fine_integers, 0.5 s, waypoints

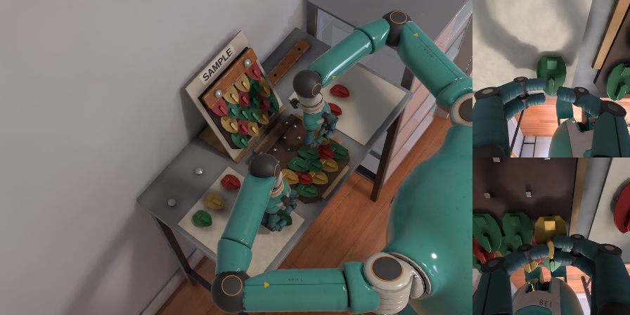R 431 -111 38, -24 2 -97, -10 -100 0, 4, tips 0 -11 129, 12 10 130, -12 10 130. L 403 144 33, -23 3 -97, -13 -99 0, 14, tips 0 16 129, 12 -15 131, -12 -15 131. Base. Camera 72 649 1546, 32 -35 -88, -84 -54 -9
43081,-11054,3834,-31026,1530,3795,440,0,-1147,12875,1152,1008,13039,-1152,996,13024,40315,14389,3277,-30992,2096,3724,1393,0,1589,12894,1151,-1509,13068,-1152,-1518,13073,0,0,0

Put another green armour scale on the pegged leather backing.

43187,-11128,2249,-30956,1450,3683,71,0,68,12050,1152,-67,12423,-1151,-98,12412,40060,14457,2106,-30963,2237,3717,1394,0,1609,12901,1152,-1520,13060,-1151,-1458,13072,-34,44,0
